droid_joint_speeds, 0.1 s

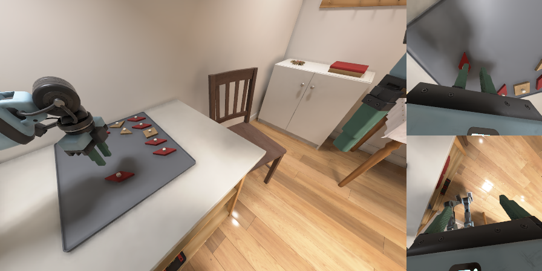R joints 152 58 -77 117 -58 114 -113, 386 -277 276, 0 0 -100, 0 -100 0, 110. L joints 128 59 -88 106 -86 95 -41, 510 321 83, 0 0 -100, 100 5 0, 27. Torso joints 293. Base. Head 0 41. Camera 233 1 421, 75 1 -66, 1 -100 0

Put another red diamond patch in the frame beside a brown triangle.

[-0.08, 0.04, -0.04, 0.07, -0.05, -0.07, -0.01, 0.00, 0.01, -0.68, -0.17, -0.45, -0.01, -0.15, 0.23, 0.76, 0.036, 0.000, 0.000, 0.00, 0.00, 0.00]
